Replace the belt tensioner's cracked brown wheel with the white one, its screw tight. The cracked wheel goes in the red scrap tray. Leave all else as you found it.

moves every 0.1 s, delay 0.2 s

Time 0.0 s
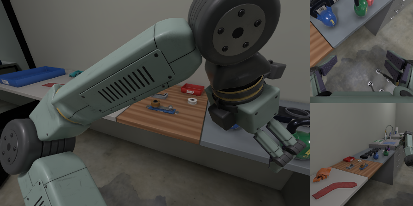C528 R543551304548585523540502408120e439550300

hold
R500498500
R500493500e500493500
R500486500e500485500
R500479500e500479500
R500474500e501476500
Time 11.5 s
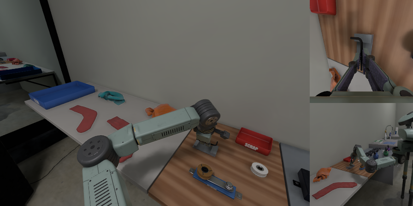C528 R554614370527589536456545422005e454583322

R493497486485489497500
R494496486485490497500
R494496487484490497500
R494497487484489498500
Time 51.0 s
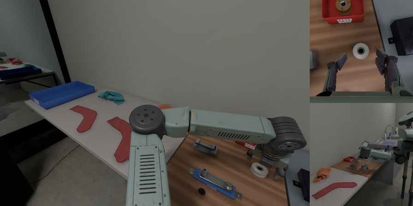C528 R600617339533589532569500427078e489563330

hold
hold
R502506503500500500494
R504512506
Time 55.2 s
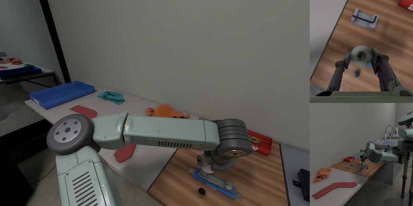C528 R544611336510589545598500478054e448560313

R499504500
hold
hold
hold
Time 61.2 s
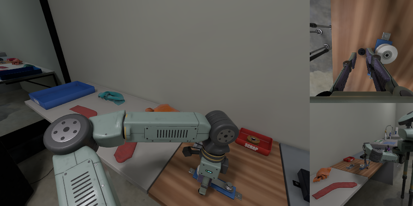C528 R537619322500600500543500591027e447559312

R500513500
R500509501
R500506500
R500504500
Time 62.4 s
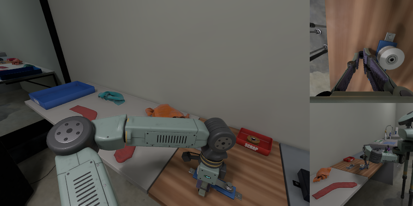C528 R537625322500600500543500591010e447561313

hold
hold
hold
hold
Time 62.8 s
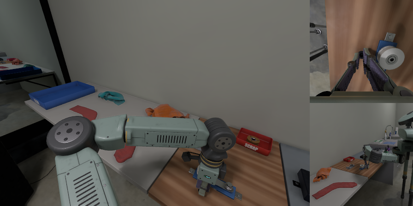C528 R537625322500600500543500591009e447561313

R500490500500499500500
R500479501500498500500
R501470504500496500500
R504466510500495500500
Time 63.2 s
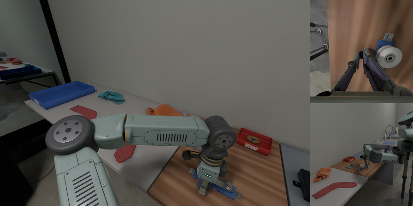C528 R537622322500600500542500591009e447560313

R510476524500494500500e513493506
R515490535500494500500e520500513
R514501532499496500500e517501512
R510503522500497500500e512500508
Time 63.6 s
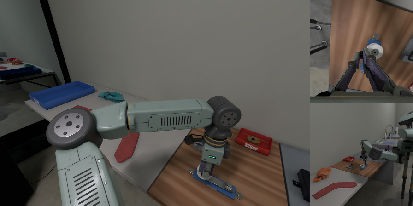C527 R540610329500600500534500594009e450555313

R505504511
R501505504
R500504501
hold
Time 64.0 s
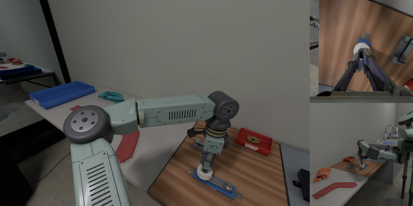C528 R544612337500600500531500595009e456556317

hold
hold
R500502500
R500505500
R500506500
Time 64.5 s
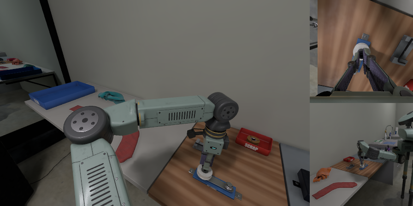C528 R544612337500600500531500595009e456556317

R500505500
hold
hold
hold
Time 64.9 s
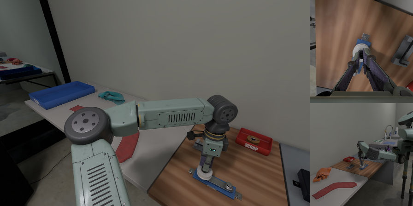C528 R544614337500600500531500595009e456557317

R500502500
R500503500
R500502500
R500501500501502500500
R499501500501512500500
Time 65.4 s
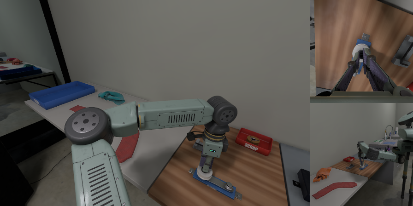C528 R544615337500600500531500595009e456557317

R499501500500524500500
R499501501500537500500
R499501501500548500500e500519506
R499501501500552500500
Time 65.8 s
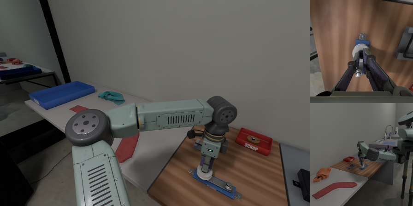C528 R544615337500600500560500580009e456560318

R499501501500552500500
R500501501500552500500
R500501501500552500500
R500501501500553500500e499501500
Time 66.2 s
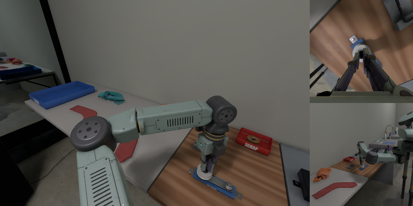C528 R543615338500600500599500514009e456567320

R500501501500551500500
R500501501500553500500e500503501
R500501501500552500500e500496499
R500501501500552500500
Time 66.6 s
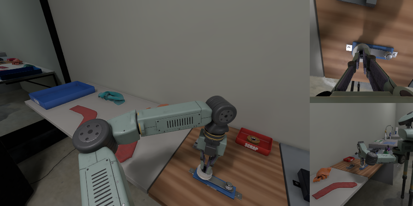C528 R544615338500600500580500440009e456569321

R500501501500552500500
R500501500500553500500e501499500
R500501500500553500500
R500501500500552500500e501503501
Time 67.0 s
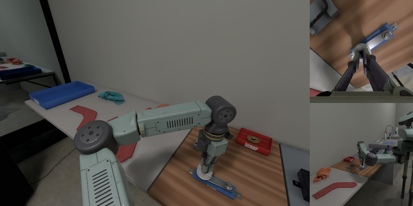C528 R544615338500600500513500401009e456569321

R500501500500551500500e501495499
R500501500501552500500
R500501500501552500500e502506502
R500501500500553501500e500495499
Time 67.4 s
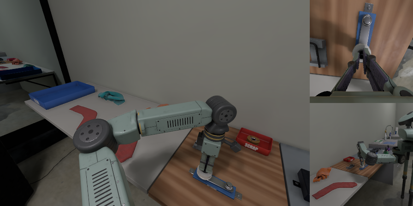C528 R544615338500600500440500420009e456569321

R500501500500553501500
R500501500500551500500e500504501
R500501500500552500500e500496499
R500501500500551500500
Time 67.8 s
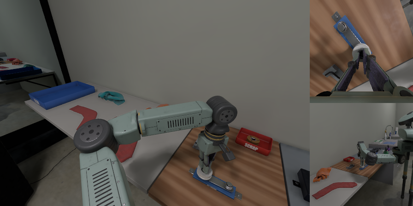C528 R544615338500600500401500487009e456569321

R499501500500552500500e500505501
R499501500500553500500
R499501500501551500500
R499501500500543500500
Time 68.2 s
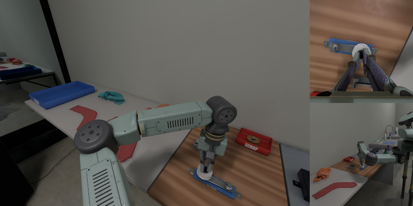C528 R544615338500600500421500561009e456570321

R499501500500534500500
R499501500500523500500
R500500500500514500500
R500499500
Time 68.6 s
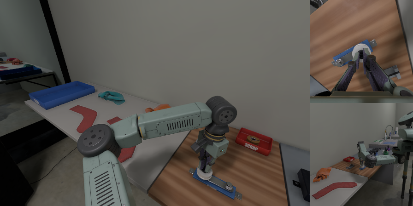C528 R544615337500600500462500592009e457574322

R500497500500502500500
hold
hold
R499498500500500500515
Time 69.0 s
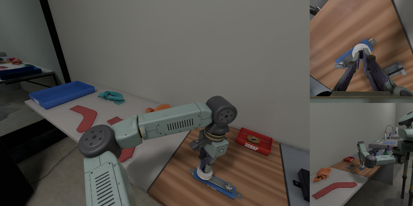C528 R544615337500600500468500595009e457575322

R499499500500500500516
hold
R500500501
hold
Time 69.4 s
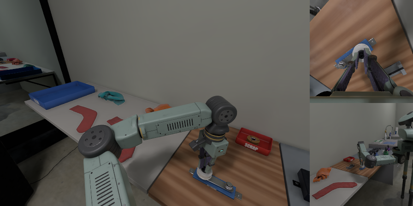C528 R544615337500600500468500595021e457575322

R500500500
R500495499
R500491499500497500500e498483496
R500492500500487500500e497473493
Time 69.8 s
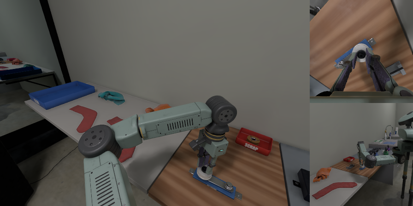C528 R544614337500600500468500595025e457574322

R500496500500475500500
R500498500500462500500
R500498500500454500500
R500497500500450500500
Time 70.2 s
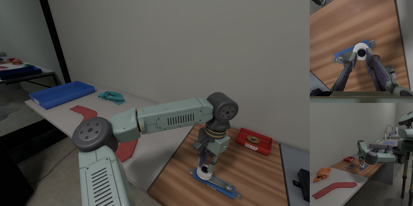C528 R544612337500600500436500577025e456565320

R500498500500451500500
R500499500500456500500e500492497
R500498500500465500500
R500495500500477500500
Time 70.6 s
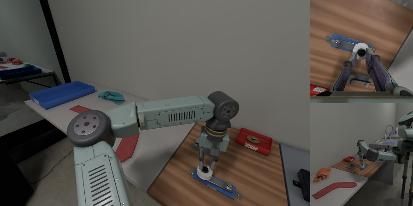C528 R544611337500600500401500516025e456559318

R500493501500487499500
R501493504501488498500
R502494508502485497500
R504498513504484494500
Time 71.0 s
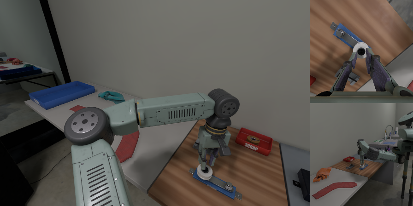C528 R544609338501600501401501489025e456556317

R505502518505484492500
R505504520506485491500
R505504520506485491500
R505504520506485491500
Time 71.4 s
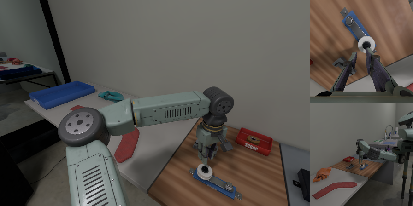C528 R546609345511599509407513465025e453557315

R505505520506484491500
R505505520506484491500
R505504520506485491500
R505503520506485491500
